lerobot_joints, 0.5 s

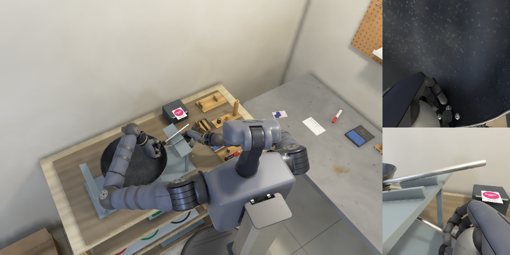R joints 46 27 -79 100 9 -33 93, 515 87 94, 5 66 -75, 96 18 22, 0, tips 17 41 105, 19 55 107, 7 45 63, -11 43 56, -22 42 51. L joints 40 53 -40 102 94 -94 161, 474 208 170, 21 -83 -52, 57 -32 75, 4, tips 17 -33 106, 18 -61 108, 6 -43 74, -10 -40 66, -21 -39 60. Torso joints 728. Base. Camera -417 386 1478, 58 -22 -78, -33 -94 2
{"right_j1.pos": 45.5, "right_j2.pos": 26.7, "right_j3.pos": -78.5, "right_j4.pos": 99.6, "right_j5.pos": 8.9, "right_j6.pos": -33.3, "right_j7.pos": 92.8, "right_grip.pos": 0, "right_thumb_x.pos": 17.5, "right_thumb_y.pos": 41.3, "right_thumb_z.pos": 105.2, "right_index_x.pos": 18.7, "right_index_y.pos": 55.4, "right_index_z.pos": 107.1, "right_middle_x.pos": 6.9, "right_middle_y.pos": 44.9, "right_middle_z.pos": 62.9, "right_ring_x.pos": -10.5, "right_ring_y.pos": 43.2, "right_ring_z.pos": 56.3, "right_little_x.pos": -22.1, "right_little_y.pos": 42.0, "right_little_z.pos": 51.2, "left_j1.pos": 40.4, "left_j2.pos": 53.4, "left_j3.pos": -39.6, "left_j4.pos": 102.3, "left_j5.pos": 93.7, "left_j6.pos": -93.8, "left_j7.pos": 161.4, "left_grip.pos": 4, "left_thumb_x.pos": 17.5, "left_thumb_y.pos": -33.3, "left_thumb_z.pos": 106.1, "left_index_x.pos": 18.0, "left_index_y.pos": -60.5, "left_index_z.pos": 108.0, "left_middle_x.pos": 6.1, "left_middle_y.pos": -43.4, "left_middle_z.pos": 74.0, "left_ring_x.pos": -9.7, "left_ring_y.pos": -40.3, "left_ring_z.pos": 65.7, "left_little_x.pos": -21.2, "left_little_y.pos": -38.8, "left_little_z.pos": 59.5, "t1.pos": 728.4, "forward.pos": 0.0, "left.pos": 0.0, "turn_left.pos": 0.0}

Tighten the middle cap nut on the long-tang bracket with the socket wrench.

{"right_j1.pos": 19.0, "right_j2.pos": 18.0, "right_j3.pos": -58.8, "right_j4.pos": 97.6, "right_j5.pos": -41.9, "right_j6.pos": -28.1, "right_j7.pos": 105.8, "right_grip.pos": 0, "right_thumb_x.pos": 22.1, "right_thumb_y.pos": 63.4, "right_thumb_z.pos": 90.3, "right_index_x.pos": 27.7, "right_index_y.pos": 25.6, "right_index_z.pos": 73.3, "right_middle_x.pos": 6.9, "right_middle_y.pos": 44.9, "right_middle_z.pos": 62.9, "right_ring_x.pos": -9.9, "right_ring_y.pos": 42.5, "right_ring_z.pos": 55.8, "right_little_x.pos": -21.7, "right_little_y.pos": 42.1, "right_little_z.pos": 51.2, "left_j1.pos": 40.3, "left_j2.pos": 53.2, "left_j3.pos": -39.7, "left_j4.pos": 102.2, "left_j5.pos": 93.5, "left_j6.pos": -93.6, "left_j7.pos": 161.3, "left_grip.pos": 4, "left_thumb_x.pos": 17.3, "left_thumb_y.pos": -33.2, "left_thumb_z.pos": 106.1, "left_index_x.pos": 17.4, "left_index_y.pos": -60.5, "left_index_z.pos": 108.2, "left_middle_x.pos": 5.7, "left_middle_y.pos": -43.7, "left_middle_z.pos": 73.8, "left_ring_x.pos": -9.7, "left_ring_y.pos": -40.4, "left_ring_z.pos": 65.2, "left_little_x.pos": -20.9, "left_little_y.pos": -38.7, "left_little_z.pos": 59.6, "t1.pos": 729.2, "forward.pos": 0.0, "left.pos": -0.1, "turn_left.pos": 0.0}
